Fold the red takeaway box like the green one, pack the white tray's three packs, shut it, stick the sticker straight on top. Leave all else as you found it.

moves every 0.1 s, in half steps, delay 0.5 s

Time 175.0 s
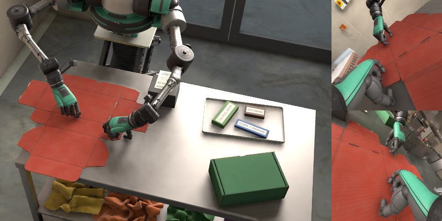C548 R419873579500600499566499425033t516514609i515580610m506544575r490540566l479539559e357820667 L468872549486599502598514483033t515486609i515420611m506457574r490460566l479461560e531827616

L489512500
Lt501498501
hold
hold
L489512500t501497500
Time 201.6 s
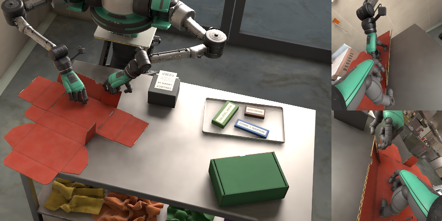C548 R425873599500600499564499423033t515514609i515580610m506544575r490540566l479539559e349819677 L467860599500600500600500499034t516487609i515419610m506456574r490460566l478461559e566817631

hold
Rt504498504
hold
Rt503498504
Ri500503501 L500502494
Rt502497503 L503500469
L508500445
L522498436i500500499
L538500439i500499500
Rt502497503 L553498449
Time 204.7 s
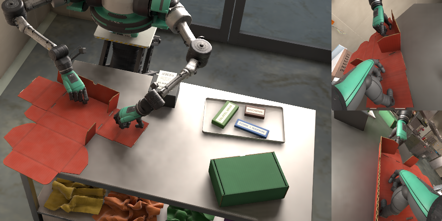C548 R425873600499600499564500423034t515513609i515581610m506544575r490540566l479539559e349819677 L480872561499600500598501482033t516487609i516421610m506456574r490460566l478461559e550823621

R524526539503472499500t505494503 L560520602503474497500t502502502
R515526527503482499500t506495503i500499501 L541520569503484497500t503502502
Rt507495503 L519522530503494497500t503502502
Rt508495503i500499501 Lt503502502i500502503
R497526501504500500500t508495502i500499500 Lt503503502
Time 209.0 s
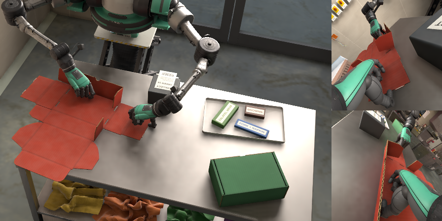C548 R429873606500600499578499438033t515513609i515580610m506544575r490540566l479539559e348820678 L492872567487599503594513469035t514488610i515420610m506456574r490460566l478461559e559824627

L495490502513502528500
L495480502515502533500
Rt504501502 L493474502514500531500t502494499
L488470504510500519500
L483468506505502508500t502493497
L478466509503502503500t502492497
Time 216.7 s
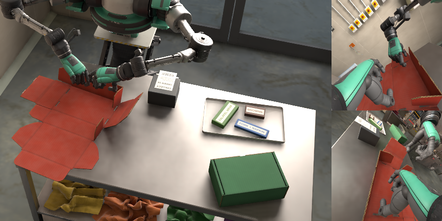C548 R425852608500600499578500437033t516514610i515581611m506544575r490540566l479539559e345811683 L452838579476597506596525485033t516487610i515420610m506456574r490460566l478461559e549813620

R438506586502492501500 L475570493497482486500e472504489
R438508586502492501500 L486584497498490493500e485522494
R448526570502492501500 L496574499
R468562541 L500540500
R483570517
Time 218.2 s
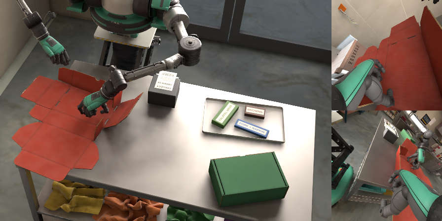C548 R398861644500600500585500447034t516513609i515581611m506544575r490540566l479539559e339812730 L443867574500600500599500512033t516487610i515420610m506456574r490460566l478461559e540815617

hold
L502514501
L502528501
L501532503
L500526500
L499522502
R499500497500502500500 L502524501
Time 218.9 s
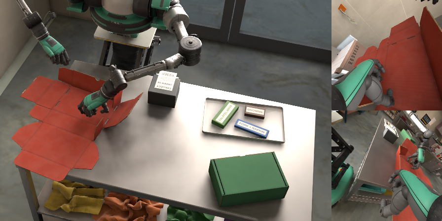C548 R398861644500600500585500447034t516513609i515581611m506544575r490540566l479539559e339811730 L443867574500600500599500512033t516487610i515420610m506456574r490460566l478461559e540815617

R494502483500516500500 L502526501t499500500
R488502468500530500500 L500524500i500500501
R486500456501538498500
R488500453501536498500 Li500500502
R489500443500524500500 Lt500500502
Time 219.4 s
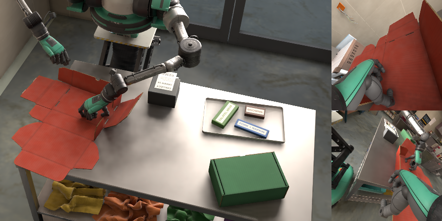C548 R398861645500600500585500447034t516513609i515581611m506544575r490540566l479539559e339811729 L444872574500600499599500512033t516487609i515420610m506456574r490460566l478461559e540817617

R492500435
R501500430 Lt499500502i499500502
R511498431e499502429 Lt499500502i499500502
R526496437500496500500 Li500500503
R538494444500492500500 Li500499503
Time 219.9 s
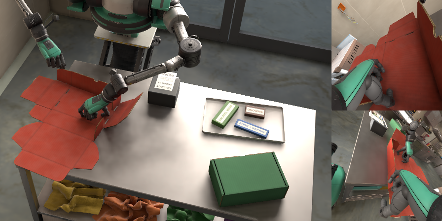C548 R396861636500600500569500427034t516513609i515580611m506544575r490540566l479539559e338812724 L444873574499600499599501513034t515487608i515420609m506456574r490460566l478461559e540818617

R551498455500490500500 Lt499500502
R557498468500490500500
R562500487500492500500 Lt499499502
R563500504500494500500
R560502522 Li500497502
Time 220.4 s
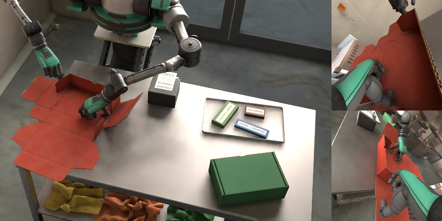C548 R399861620500600500569500427033t516513609i515579611m506544575r490540566l479539559e338814706 L443872574499600499599501513034t515487609i515421610m506456574r490460566l478461559e540817617

R549502533i500501499 L502526501
R530504524
R510502508
R501502498i500501500 Lt499499502i499497502
hold
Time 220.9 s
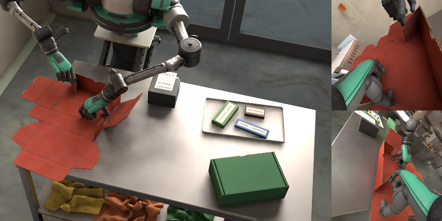C548 R414860617500600500574500432034t516513609i515580611m506544575r490540566l479539559e340815695 L443872574499600499599501513034t515487609i515421610m506456574r490460566l478461559e540817617

hold
Ri500500501 Li499496502
hold
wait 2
Lt499499502
hold
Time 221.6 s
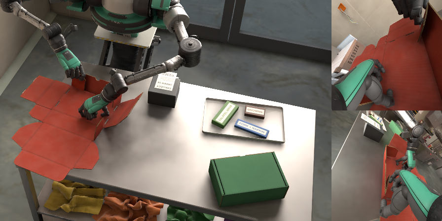C548 R419860621500600500574500432034t516513609i515581611m506544575r490540566l479539559e340815695 L444872574499600499599501513033t515487609i515420610m506456574r490460566l478461559e540817617

Li499496502
Ri500499500
R496502494 Li499495502
R475500480
R452498469
R436498472
R431500485 Lt500499502
R428500499
R433500507
R456500505
hold
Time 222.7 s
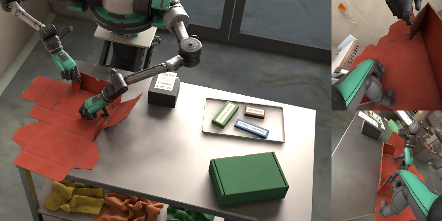C548 R411860617500600500574500432034t516513609i515580611m506544575r490540566l479539559e340815697 L444872574499600499599501513033t515486609i515420610m506456574r490460566l478461559e540817617

R497502497 Lt501499502
hold
hold
Lt501500502
R498502495500500500500
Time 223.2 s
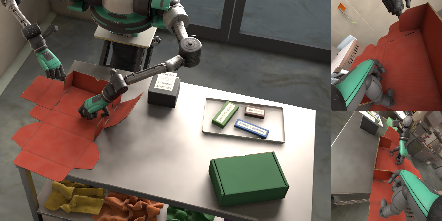C548 R399859618500600500574500432034t516513609i515580611m506544575r490540566l479539559e338815705 L444872574499600499599501513033t515486609i515420610m506456574r490460566l478461559e540817617

R498504493e501492496 Lt501500501
hold
R498502495
Li499495502
Lt502500502
hold
R501500515500506500500 Li499494502
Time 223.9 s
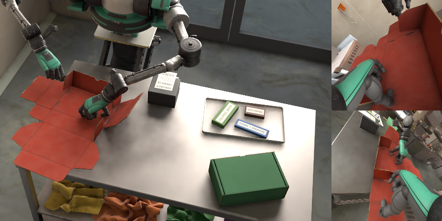C548 R399860618500600500574500432034t516513609i515580611m506544575r490540566l479539559e338814705 L444872574499600499599501512033t516487609i515420610m506456574r490460566l478461559e540817617

R505496544500512500500
R510494564
R516498566500496500500
R523504560502480501500
R527506553503470499500
R539504532503476499500
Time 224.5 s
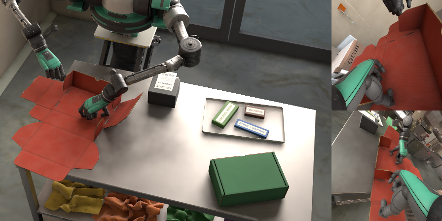C548 R399859622500600500571500429034t516513609i515580611m506544575r490540566l479539559e338813709 L444872574499600499599501512033t516487609i515420610m506456574r490460566l478461559e540817617

R554504503
R553502477502502501500 Lt502501502
R534502459500514500500 Lt503501502
R513500449501524498500
R497500445501530498500
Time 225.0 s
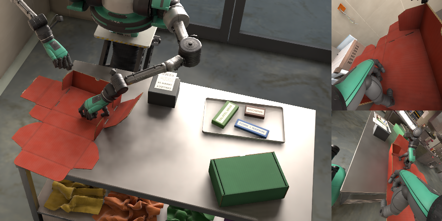C548 R406859637500600499580500440034t516513609i515580611m506544575r490540566l479539559e338812718 L444872574499600499599501512033t516486609i515420610m506456574r490460566l478461559e540817617

R491500456500526500500
Ri500501500
R495504490
Ri499504500
R497504507500496500500
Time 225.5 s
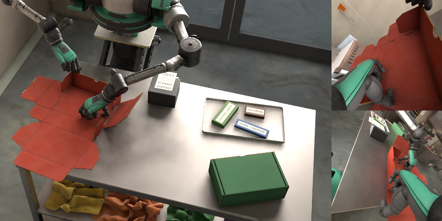C548 R413859628500600500571500430033t516513609i515579611m506543575r490540566l479539559e338814706 L444872574499600499599501512033t516486609i515420610m506456574r490460566l478461559e540817617

R497504531502488501500i499505500 Lt502502502
R499504536503488499500m500500499
Ri499500500 Lt502503502
R499502504500498500500i500499500 Li499496502
hold
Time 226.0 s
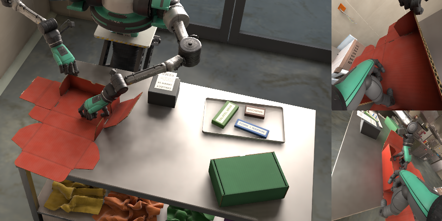C548 R413859626500600499568499427033t515513609i516579610m506544575r490540566l479539559e338814705 L444872574499600499599501512033t516486609i515419610m506456574r490460566l478461559e540817617

Ri500499500
R477500504m500500501
R444500518 Lt502503502
R427502507499498497500
R434502477496494492500
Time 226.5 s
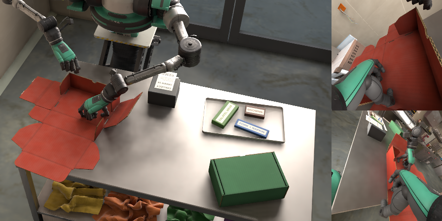C548 R413859631500600499572499431034t516513609i515581610m506544574r490540566l479539559e338814709 L443872574499600499599501512033t516486609i515419610m506456574r490460566l478461559e540817617

R448502444493490489500
R460502425492488486500
R466502415490488486500e500508449 Lt502503502
R466502413489488485500e503506441
R466502415488488487500
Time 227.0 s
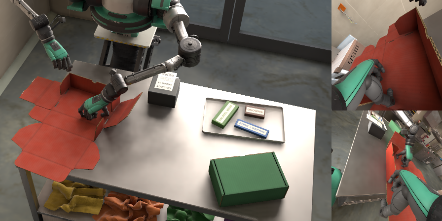C548 R403859633501600498573498431034t516513609i515581610m506544575r490540566l479539559e338813718 L443872574499600499599501512033t516486609i515419610m506456574r490460566l478461559e540817617

R468502415488488487500 Li500496503
R468502415490488486500
R466502415490488486500 Lt502504503
R466506415489488485500
R467514417488488487500 Lt501503502
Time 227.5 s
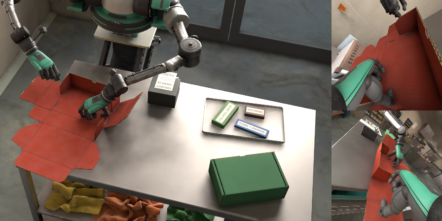C548 R393859612515598491579482441034t516513609i515581610m506544575r490540566l479539559e338815707 L443872574499600499599501512033t516487609i515420610m506456574r490460566l478461559e540818617

R472524421490488488500
R474538426490490488500 Li499495502
R484560447493492491500e537530441
R492580471e527528467
R502568488
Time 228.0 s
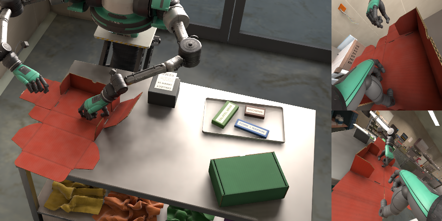C548 R385860591529594484582467453034t516513609i515581610m506544575r490540566l479539559e343821689 L443872574499600499599501512033t516487610i515420611m506456574r490460566l478461559e540817617

R511538493 Li499494502
R519508488
R526498486
R522496487
R511500493 Li499494501
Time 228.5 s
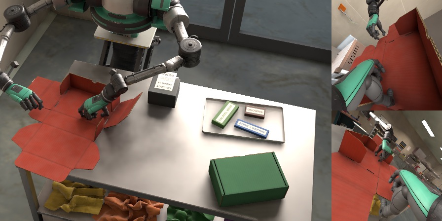C548 R383874580537591482582459460034t516513609i515581610m506544575r490540566l479539559e351829677 L443872574499600499599501512033t516487609i515420611m506456574r490460566l478461559e540817617

hold
Lt501504502
hold
R501488496502500505500
R504470495508500514500 Li500495502
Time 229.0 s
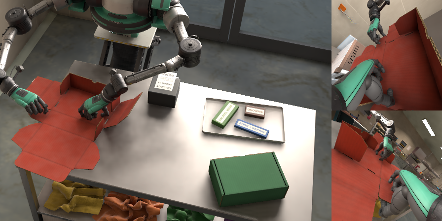C548 R388875578536591482582460459034t516513609i515581610m506544575r490540566l479539559e352830675 L443872574499600499599501512033t516486609i515420611m506456574r490460566l478461559e540817617

R512456492511500521500
R519454490512500524500
R526454488512500524500e509450476
R529458485512500524500t500501500
R534460483510500519500
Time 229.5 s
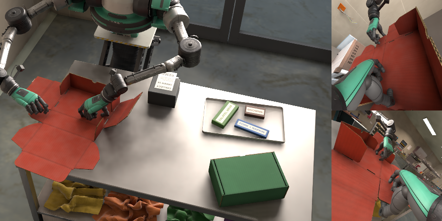C548 R388872578532593483583464458034t516513609i515581610m506544575r490540566l479539559e352828675 L443872574499600499599501512034t516487609i515419610m506456574r490460566l478461559e540817617

R544464480 Li500496502
R551472478t500501500
R556488476
R557508474
R557522474e527504474
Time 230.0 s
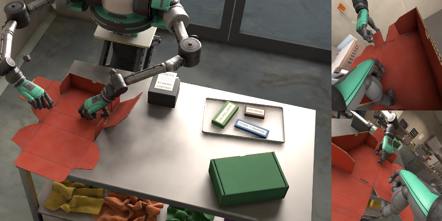C548 R393861576513599493589485456034t516513609i515581610m506544575r490540566l479539559e355817669 L443872574499600499599501512034t516487609i515419610m506456574r490460566l478461559e540817617

R552532475e526506476 Lt502504502
R551538477t499500500e528512476
R542546479e527520480
R532554484t499500501i500499499e523522485
R511530493i501494497
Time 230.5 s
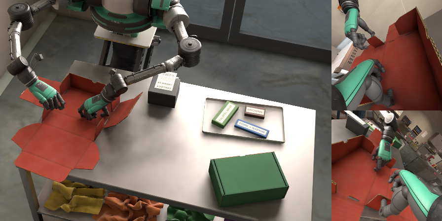C548 R407859570512599494589486456033t515514609i515581610m506544575r490540566l479539559e361815662 L443872574499600499599501512034t516487609i515419610m506456574r490460566l478461559e540817617

R489480502t500500501i501493498
R463446512t501506499i500495500m500500498r500500499l500500499 Li499496503
R448446519t502514494i501491496m500500497r500500497l500500498
R436462523t503521491i503485493m500500497l501500497
R429476525t502519492i503485492m500500497r500500497
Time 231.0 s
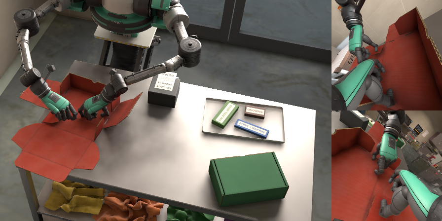C548 R416869567512599494589487456033t514513610i516579609m506544575r490540566l479539559e367819657 L443872574499600499599501512034t516487609i515419610m506456574r490460566l478461559e540817617

R444490518t502513495i502489496m500500497r500500497l501501498e475492527
R471498508t500491504i498508505m500500502r500500502l500500502
Ri498510505m500499503r500500502l500500502
Rt499486505i498511505
Rt499495501m500500502r500500502l500500502
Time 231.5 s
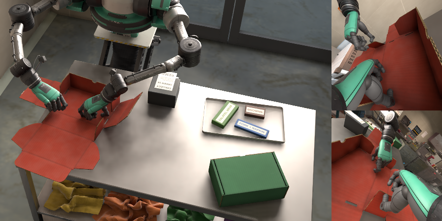C548 R404858572512599493589486456005t517533603i519562602m506544571r490540563l479539557e359815664 L443872574499600499599501512034t516487609i515420611m506456574r490460566l478461559e540817617

Lt502503502i499495502
Rm500501501
hold
R497502497497500497500t501505500i501495500 L504510512
R491504495489498494500i500495500 L505486526
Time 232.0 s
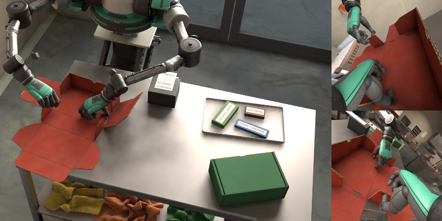C548 R400858573512599494589486456018t517523607i517570607m506543573r490540564l479540558e357815666 L443872574499600499599501512034t516487609i515420611m506456574r490460566l478461559e540817617

R485506494486496493500 L507482545501498498500
R484506498483496494500i500495500 L510494559t499499500i500500499e534486511
R487504500483496494500t500501500 L509518555t498497498i501504498e526496510
R487506500483496494500t500502500i501495500 L505534527e511506504
R486504497484496492500t500503500i501495500 L500530506t498498499
R484510496484496492500t500504500i500495500 L502526501503500499500i500502500
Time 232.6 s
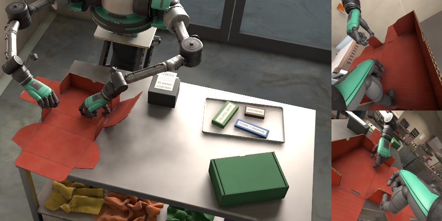C548 R399858572515598488589481458012t517528606i517566607m506544574r490540566l478540560e356817667 L444870578500600500599500513039t518490611i514415613m506456574r490460566l478461559e543816618

R485508494484496492500t500504500i500495500
R487508495484494492500t500503500i500495500 Li500503501
R489506494488496493500t500503500i501495500 Lt500500501i500504501
Rt500503500i501495500
Rt500503500
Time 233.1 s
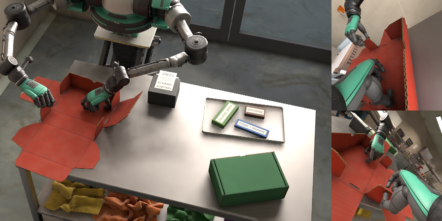C548 R396859571522594474589470465005t517531606i518559608m506544574r490540566l478540560e353821671 L445873585499600499599501514034t516486608i515418610m506456574r490460566l478461559e546815619

R499502497t500503500 L502524501
Rt500502498i500497498 Lt499501502i500504502
Rt501508495i501491494m500500497r500501498l501500498
Rt502513491i503487490r500500497 Li500504502
Rt502514491i502487490m500500497l501500497
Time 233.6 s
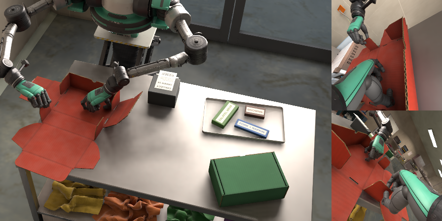C548 R394860571527591467588463470000t517536607i519552608m506543574r490540566l478540560e352824673 L445873585499600499599501514034t516486608i515418610m506456574r490460566l478461559e546815619

Rt502516491i501486490m500500497r500500497
Ri502486491m500500497r500500497l500500498 Lt499500502
R502498501m500500497l500500498
R507490515m500500497r500500497l500500498
R514482531500498500500e478486530
R519482541m500500497r500501497l500501498
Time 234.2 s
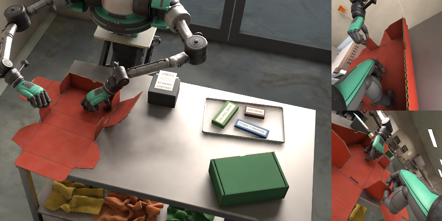C548 R393860571527591468588463470000t517537606i520551607m506544571r490540563l479540557e352824673 L445872585499600499599501514034t515487609i515420610m506456574r490460566l478461559e546815619

R520484544500500500500 Lt499500502
R524490545501504498500i503486489m500500497r500501498l500501498
R528494545501510498500
R531502544501514498500 Li499499501
R533510542500518500500i504485487m500501499r500501499l500501499 Li499497501
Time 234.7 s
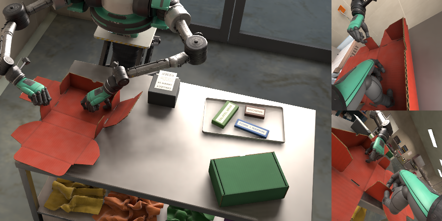C548 R395858575526591467588464470000t516537606i519551608m506544567r490540559l479540554e349822678 L445872585499600499599501514034t515487609i515420610m506456574r490460566l478461559e546815619

R535518539503520499500 Lt502500503i499495502
R534526536503520499500t505514493r499501499l500501499 L502524501503500499500i499494502
R532538535503520499500 Li499493502
R529546532503518499500t505512496i504482485r499502499e493490525 Lt503500503i499492502
R520546520503510499500t504508500
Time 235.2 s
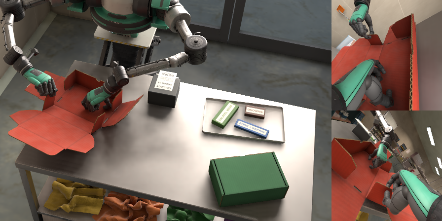C548 R400856586523591464585463462000t515537605i519552610m506544563r490541557l478541552e343821690 L445873585500600499599501514031t513487609i516425610m506456574r490460566l478461559e546815619

R509540510t503504503 Li499493502
R503530503t503502505i505480484
Rt502505502i504481486 Lt501499502
R501514503 Lt500499502i498495502
hold
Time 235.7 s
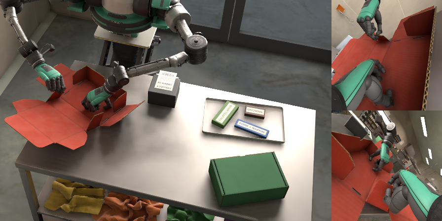C548 R407861594517590460577463447000t517543599i518555611m506545563r490543556l478542551e340818697 L445872586500600499599500514033t515487609i516421610m506456574r490460566l478461559e546815619

L501524496
R500508500 L501518496t500498502i498496502
R498504495502496501500 L502512494
R492498482502488501500 L505512491
R488492470502480501500 L507512488
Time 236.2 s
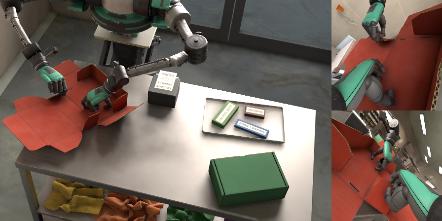C548 R407864594517590461576463447000t517546598i518555611m506545563r489543556l478542551e340819697 L445872586500600499599500514035t516487609i515419610m506456574r490460566l478461559e546815619

R486486458500476500500 L509512486t499499501
R487484455500476500500 L511514487i499499500
R488484453499476502500 L513514488t498502500i499501500
R490486453499476502500 L514516490t499502500i500504501
R490488452500476500500e532502437 L515516493t499503500i500506501
R494490449500476500500i505482484 L515516493t500503500i500507501
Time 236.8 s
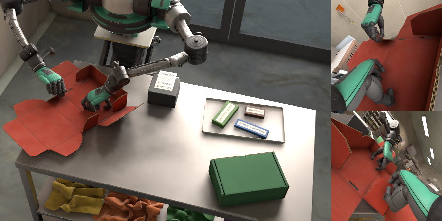C548 R406863591519591463580464452000t518547597i518553611m506545563r489543556l478542551e341820694 L446872585500600499599500514034t517485610i515417611m506456574r490460566l478461559e546815619

R496492447499476502500 L514516490t500503499i500508500
R499494452499478502500t500502502i503486489 L514510492i500508500
R499494470t500501500i501495497 L510492495t501502499i501508500
R499494487502496501500t500499500i500501500 L503472503501504496500t499500500i500507501
L490466520500516496500t499499500
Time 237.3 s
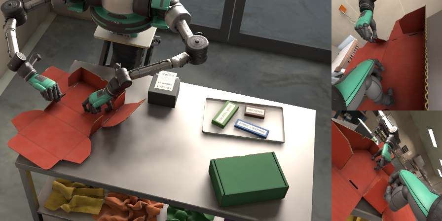C548 R403860579528590468589463472000t518548597i518554612m506545563r489543556l478542551e350824677 L448872581498600499599502514035t516486610i514414611m506456574r490460566l478461559e548816620

R500498500t500497501i499502500 L480472535500528496500i500498500
R498498499t500497501i500502500 L476482542500534494500i500496499
R499498497t500491504i500507498m500499502r500499502l500499501 L476484540500536494500
Rt499484507i499512496m500499506r500498504l501498503 L476484542500536494500
Rt499485507i499508496m500500507r501497505l501498506 L479484539500532496500e474490490
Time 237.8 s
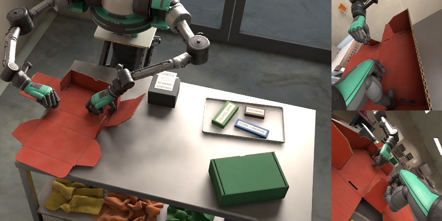C548 R403859570532590471591463484000t518547596i518554612m506545563r489543556l478542551e356824668 L450870580500600500599500513034t517488609i516423611m506456574r490460566l478461559e548815620

Rt500491505i500502497m500500506r500499506l501499503 L486490525501520498500
Rt500495503m500500506
Rt500497502r500500502l500500502 L500500500
Rr500500502
Rr500500502
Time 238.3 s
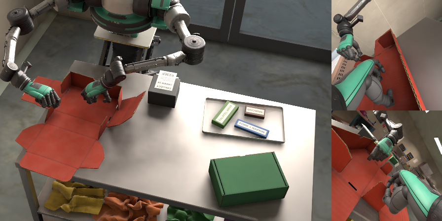C548 R403858570532591472591463483004t518535602i518564610m506544566r490542558l478541553e357824667 L444864591505600499598495482034t515487609i516420610m506456574r490460566l478461559e541813617

Rt500499500m500500501r500500502l500500502
R501500503r500500502
R500498504
Rl501499501 L502500501
hold
